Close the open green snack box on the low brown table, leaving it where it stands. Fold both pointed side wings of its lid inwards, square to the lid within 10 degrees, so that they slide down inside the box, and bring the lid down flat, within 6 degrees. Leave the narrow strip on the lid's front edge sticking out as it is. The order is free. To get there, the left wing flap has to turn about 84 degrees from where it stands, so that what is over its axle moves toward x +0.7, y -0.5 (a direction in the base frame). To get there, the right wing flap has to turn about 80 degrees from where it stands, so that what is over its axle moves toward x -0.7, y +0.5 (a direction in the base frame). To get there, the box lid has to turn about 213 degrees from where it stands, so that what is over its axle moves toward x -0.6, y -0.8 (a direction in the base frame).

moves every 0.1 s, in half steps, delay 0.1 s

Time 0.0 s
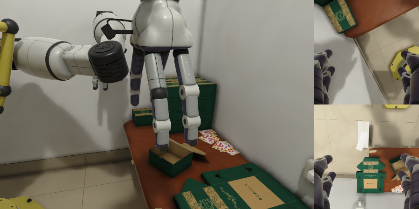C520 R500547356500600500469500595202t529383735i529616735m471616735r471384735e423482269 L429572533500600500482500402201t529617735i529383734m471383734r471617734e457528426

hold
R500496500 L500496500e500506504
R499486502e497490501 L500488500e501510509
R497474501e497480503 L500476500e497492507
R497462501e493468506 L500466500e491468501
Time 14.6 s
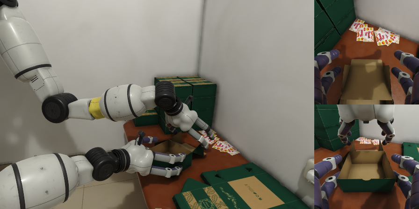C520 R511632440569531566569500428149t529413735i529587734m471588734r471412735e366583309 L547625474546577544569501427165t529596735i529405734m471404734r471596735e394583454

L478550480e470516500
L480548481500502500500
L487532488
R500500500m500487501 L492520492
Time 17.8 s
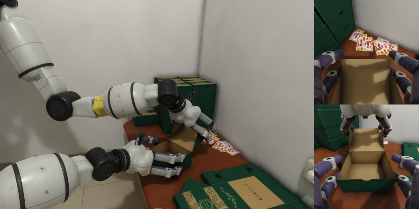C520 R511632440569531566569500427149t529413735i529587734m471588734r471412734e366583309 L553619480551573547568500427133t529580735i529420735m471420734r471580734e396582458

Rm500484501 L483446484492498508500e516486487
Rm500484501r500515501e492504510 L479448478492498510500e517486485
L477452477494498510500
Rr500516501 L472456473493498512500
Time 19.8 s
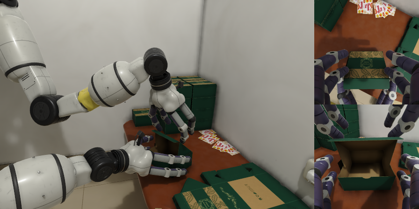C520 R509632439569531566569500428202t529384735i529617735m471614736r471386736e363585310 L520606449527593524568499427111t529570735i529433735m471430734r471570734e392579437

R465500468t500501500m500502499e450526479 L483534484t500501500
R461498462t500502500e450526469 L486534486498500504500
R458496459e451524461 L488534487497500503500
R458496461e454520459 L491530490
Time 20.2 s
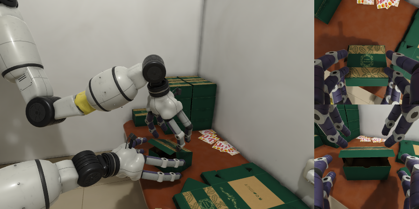C520 R502632432569532565569500427202t529383735i529617735m471617735r471384735e352590307 L517614446524595522568500427114t529570735i529430735m471430734r471570734e389580435

R459492464e457516458 L492526494499500502500
R462488465e461514462 L493526495
R468490467e467512465 L493526495
R477490477e477508471 L495522496
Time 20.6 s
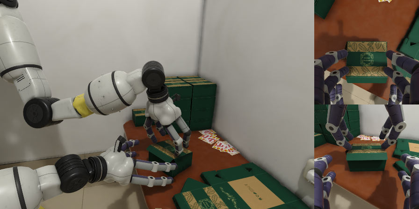C520 R494630424569531565569500427202t529383735i529617735m471617735r471384735e342595300 L515619444523595521569500427114t529570735i529430735m471430734r471570734e387581435

R485494485e487504479 L495520496
R493494495e496500488 L499512497
Re501498492 L500504500
hold
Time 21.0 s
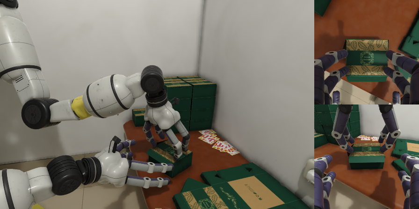C520 R491628421569531565569500427202t529383735i529617735m471617735r471384735e338596296 L514623444523595521569500427114t529570735i529430735m471430734r471570734e385582435

hold
L497490503
L496474505t500506500i500494500m500494500r500506500
L492450508504502495500t500518500i500482500m500482500r500518500
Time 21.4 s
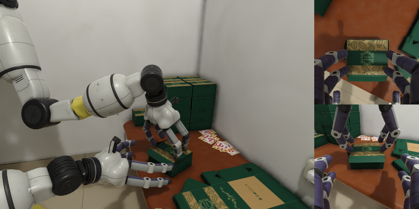C520 R491628421569531566569500427202t529383735i529617735m471617735r471384735e339596295 L514621444523595521569500427115t529571735i529430735m471430734r471570734e385582435

L487432510508500492500t500525500i500471500m500471500r500529500e492506503
L482418512513500488500t500533500i500465500m500465500r500535500e489508506
L483414515516500487500t500525501i500471500m500472500r500528500e489506506
L484422513513498490500t500515500i500483499m500484499r500517499e497502503
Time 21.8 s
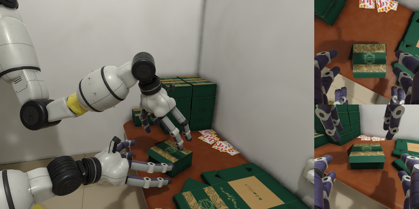C520 R491628421569531566569500428202t529383735i529617735m471617735r471384735e339596295 L512606447530591527568499426186t529605735i529394735m471394735r471606735e383584435

L488436513509498493500t500507500m500494500r500506500
L492456508t500505499
L496472505t500504499
L499486502t500500499
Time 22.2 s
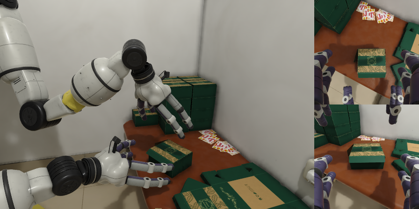C520 R491628421569531566569500428202t529383735i529617735m471617735r471384735e339596295 L509594449535588531568499426201t529618735i529383735m471383734r471617735e381584436

hold
Lt500499500
hold
hold
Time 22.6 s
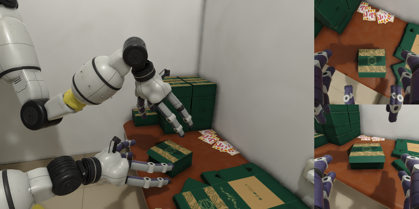C520 R491628421569531566569500428202t529383735i529617735m471617735r471384735e339596295 L509593449534588532568500427201t529617734i529383735m471383735r471617735e383583435

hold
hold
hold
hold
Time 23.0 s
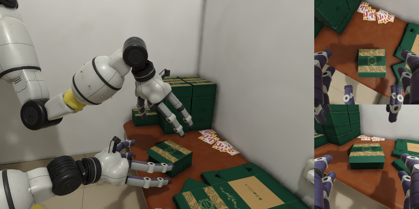C520 R491628421569531566569500427202t529383735i529617735m471617735r471384735e339596295 L509593449534588532568500427201t529617734i529383735m471383735r471617735e383583435

hold
hold
hold
hold
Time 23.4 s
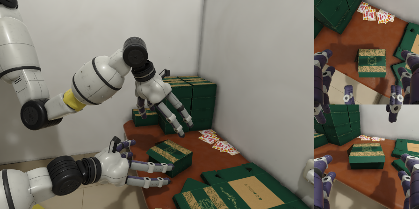C520 R491628421569531566569500427202t529383735i529617735m471617735r471384735e339596295 L509593449534588532568500427201t529617734i529383735m471383735r471617735e383583435

done
